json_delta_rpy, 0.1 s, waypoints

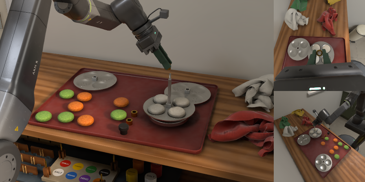R 357 595 207, 57 2 -82, 4 -100 0, 21. Base. Camera 502 -521 702, -19 86 -47, 98 21 -1

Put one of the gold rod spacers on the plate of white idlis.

{"arm": {"position": {"x": 9.2, "y": -3.4, "z": -4.9}, "rotation": {"roll": 0.2, "pitch": -1.1, "yaw": -0.2}, "grip": 0.00}, "base": {"forward": -0.1, "left": -0.1, "turn_left": 0.0}}
